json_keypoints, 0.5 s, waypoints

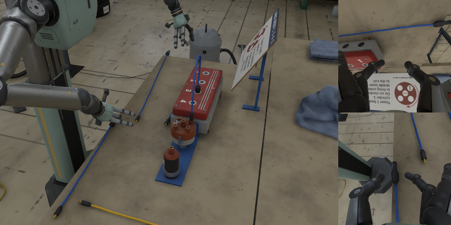R 283 -142 854, -4 67 -74, 100 7 1, 46, tips 0 -32 145, 23 102 129, 0 31 147, -23 102 130. L 490 420 1004, 47 -10 -88, 22 98 0, 45, tips 0 32 145, 23 -103 129, 0 -31 146, -23 -102 129. Base. Camera 865 -1123 1682, -25 77 -59, 95 30 -1
{"right": {"points": [288.2, -222.6, 943.2, 250.1, -144.8, 853.8, 315.6, -140.1, 854.2], "thumb": [0.0, -32.4, 145.0], "index": [23.0, 102.2, 129.3], "middle": [0.0, 31.0, 146.7], "ring": [-23.0, 102.0, 129.6]}, "left": {"points": [434.0, 432.2, 1109.4, 497.1, 451.6, 1004.0, 482.7, 388.0, 1003.9], "thumb": [0.0, 32.3, 144.9], "index": [23.0, -102.7, 128.9], "middle": [0.0, -30.6, 146.5], "ring": [-23.0, -102.3, 129.4]}, "base": [0.0, 0.0, 0.000]}

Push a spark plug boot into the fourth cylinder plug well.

{"right": {"points": [288.7, -225.2, 914.0, 259.4, -146.8, 824.7, 307.3, -143.4, 824.9], "thumb": [0.0, -23.3, 145.0], "index": [23.0, 101.7, 129.8], "middle": [0.0, 21.4, 146.6], "ring": [-23.0, 102.3, 129.4]}, "left": {"thumb": [0.0, 32.7, 144.9], "index": [23.0, -103.0, 128.6], "middle": [0.0, -30.7, 146.4], "ring": [-23.0, -101.5, 129.9]}}
